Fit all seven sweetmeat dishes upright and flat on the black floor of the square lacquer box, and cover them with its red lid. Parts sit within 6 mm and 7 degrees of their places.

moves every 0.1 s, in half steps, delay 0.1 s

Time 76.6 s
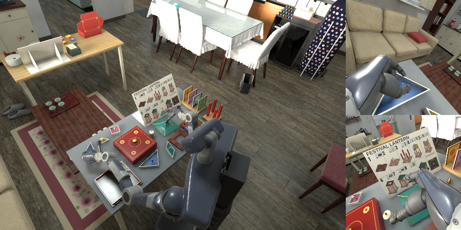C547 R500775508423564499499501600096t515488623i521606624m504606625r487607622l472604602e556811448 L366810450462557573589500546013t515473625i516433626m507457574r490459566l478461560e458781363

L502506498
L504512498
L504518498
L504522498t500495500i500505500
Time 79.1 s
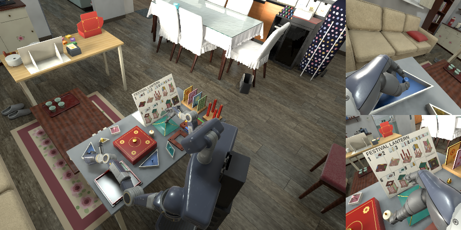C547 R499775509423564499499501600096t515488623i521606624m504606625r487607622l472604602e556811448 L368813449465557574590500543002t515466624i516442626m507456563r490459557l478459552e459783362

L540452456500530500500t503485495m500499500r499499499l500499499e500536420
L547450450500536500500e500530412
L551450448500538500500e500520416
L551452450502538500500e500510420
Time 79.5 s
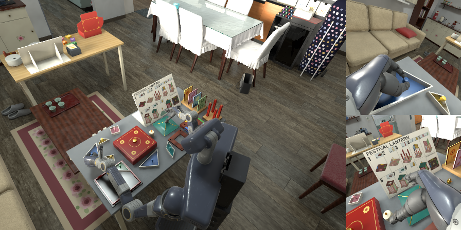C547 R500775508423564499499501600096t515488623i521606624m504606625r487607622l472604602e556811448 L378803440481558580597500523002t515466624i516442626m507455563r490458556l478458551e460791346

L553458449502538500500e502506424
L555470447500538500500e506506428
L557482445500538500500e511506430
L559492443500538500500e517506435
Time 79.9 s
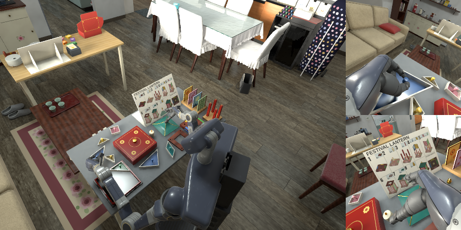C547 R500775508423564499499501600096t515488623i521606624m504606625r487607622l472604602e556811448 L390795429503558582600501495002t515466624i516442626m507455563r490458556l478458551e461793329

L561496441500538500500
L561496441500536498500
L561498441500536498500
L561502443500538500500
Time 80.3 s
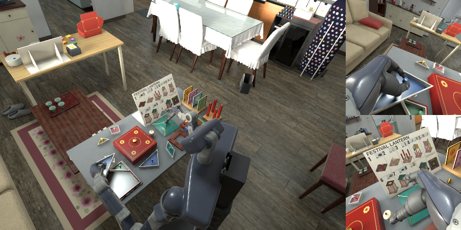C547 R499775508423564499499501600096t515488623i521606624m504606625r487607622l472604602e556811448 L404795417525558578595500469002t515466624i516442626m507455563r490458556l478458551e466796317

L559508443500538500500
L559512443500538498500e521504473
L557520445500538498500e519504475
L557526447500538498500e519506481
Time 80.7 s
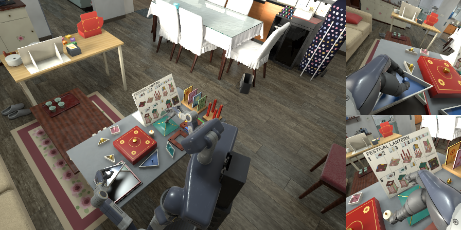C547 R499775508423564499499501600096t515488623i521606624m504606625r487607622l472604602e556811448 L418797404545558568583500445002t515466624i516442626m507455563r490458556l478458551e473798310

L557530447500538498500e519506485
L553530451500534500500
L544530458498528500500
L532524470498522498500
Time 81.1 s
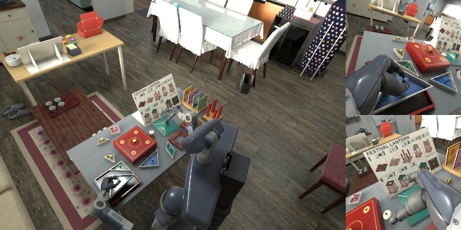C547 R499775508423564499499501600096t515488623i521606624m504606625r487607622l472604602e556811448 L430803393560558554567501425002t515466624i516442626m507455563r490458556l478458551e478800307

L519518483500512498500
L508512492500506500500
hold
hold
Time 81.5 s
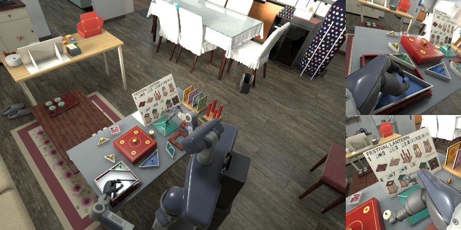C547 R499775508424564499499501600096t515488623i521606624m504606625r487607622l472604602e556811448 L433807390565558549560500420002t515466624i516442626m507455563r490458556l478458551e480801307

hold
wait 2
L502500502
hold
hold
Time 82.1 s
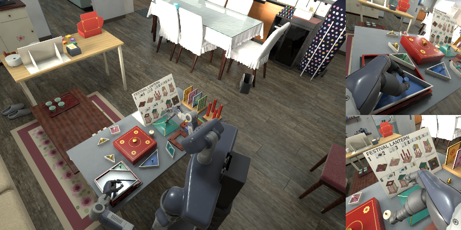C547 R499775508423564499499501600096t515488623i521606624m504606625r487607622l472604602e556811448 L433807390565558549560500420002t515466624i516442626m507455563r490458556l478458551e479801307

hold
L504504500500500498500
L504510502500502496500
L504510502
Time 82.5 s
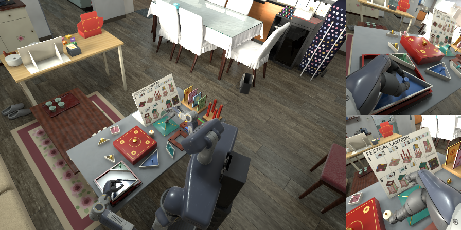C547 R499775508423564499499501600096t515488623i521606624m504606625r487607622l472604602e556811448 L434808390565558549560500420002t515466624i516442626m507455563r490458556l478458551e480801307

L502508500
L502510500
L502510500
L502506498
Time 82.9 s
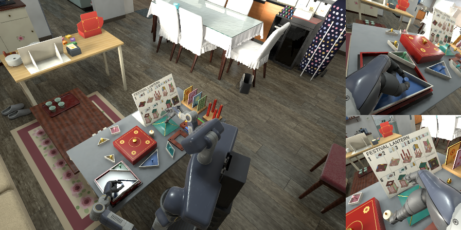C547 R499775508424564499499501600096t515488623i521606624m504606625r487607622l472604602e556811448 L434810390567557548559499419002t515466624i516442626m507455563r490458556l478458551e480801307

hold
hold
hold
L500504500
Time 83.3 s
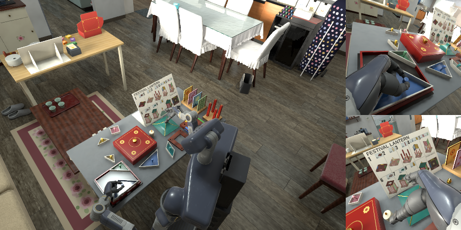C547 R499775508423564499499501600096t515488623i521606624m504606625r487607622l472604602e556811448 L434811390567557548559499419002t515466624i516442626m507455563r490458556l478458551e480801308

L502510500
L502512498
L504508496
L504506498
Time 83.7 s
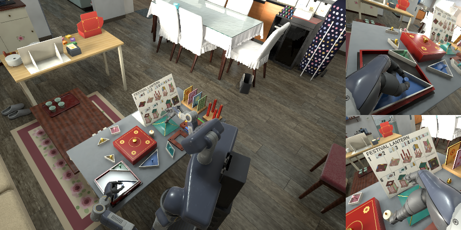C547 R499775508423564499499501600096t515488623i521606624m504606625r487607622l472604602e556811448 L434813390567557548559499419002t515466624i516442626m507455563r490458556l478458551e481802308

L502504498500502500500
hold
hold
hold
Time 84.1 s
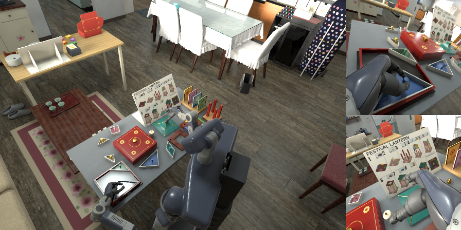C547 R499775508423564499499501600096t515488623i521606624m504606625r487607622l472604602e556811448 L434814390567557548559499419003t515467624i516442626m507455563r490458556l478458551e481802308

Lt502492498i501508497
Lt499500500i500501500
Lt500502500i500498500
Lt500503500i500497500
Lt500503500i499496500
Lt500506500i499493500m500500502r500501502l500501501
Lt500504500i499495500m500502506r501503503l501503503
Lt500502500m500501504r500502506l500502504
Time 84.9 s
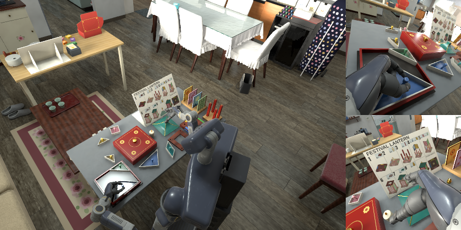C547 R499775508423564499499501600096t515488623i521606624m504606625r487607622l472604602e556811448 L434814390567557548559499419010t515470624i515437626m507455563r490458556l478458551e481802308

Lm499501507r500501504l501502506
Lr500500503
Lm499500505r500500502l501500504
Lm500500502r500500502
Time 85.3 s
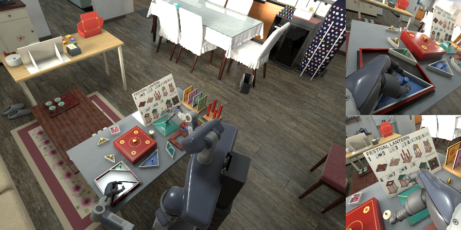C547 R499775508423564499499501600096t515488623i521606624m504606625r487607622l472604602e556811448 L434814390567557548559499419013t515473624i515434626m506456571r490460562l478461557e481802308

Lm500500502r500500502l500500502
Lm500500502r500500502
Lr500500502
L504494502r500500502
L506484504
L515474513
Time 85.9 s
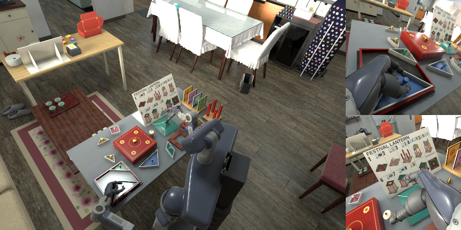C547 R499775508423564499499501600096t515488623i521606624m504606625r487607622l472604602e556811448 L434814390567557548559499419012t515473624i515434626m506457574r490460565l478461560e481802308

L531468530500502502500e500500500
L550470549e504504506
L563476563500504502500e509510514
L571484572500504502500e511512523
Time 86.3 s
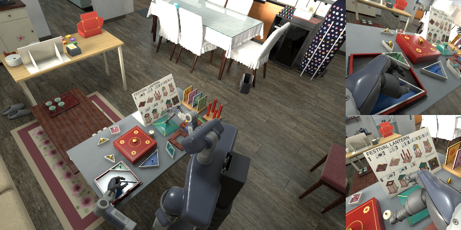C547 R499775508423564499499500600096t515488623i521606624m504606625r487607622l472604602e556811448 L440808397567557547558499418012t515473624i515434626m506457574r490460566l478461560e481802309

L574490574500504502500e511512525
L574494572500504502500e507510524
L572496572500504502500
L572498572500504502500
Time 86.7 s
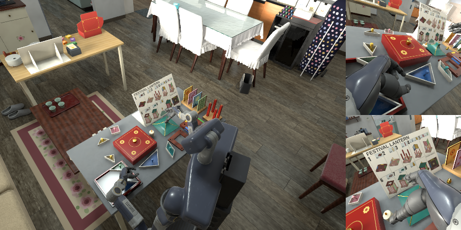C547 R500775508423564499499500600096t515488623i521606624m504606625r487607622l472604602e556811448 L454806411568558545555499417012t515473624i515434626m506457574r490460566l478461560e483805314

L574500574498504502500
L574500574498504502500
L572500572
L572500572500502502500e476494535
